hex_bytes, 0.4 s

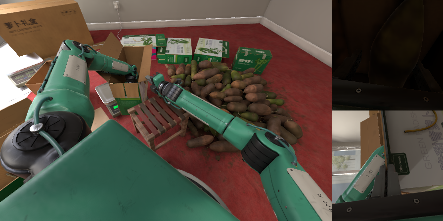R -96 434 582, -65 14 74, 22 97 1, 2. L -227 682 665, 1 94 -33, 100 -1 2, 87. Camera 839, 0 77 64, 100 0 0

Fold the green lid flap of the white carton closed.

800800800800800800FFF7B480175D80881C817351
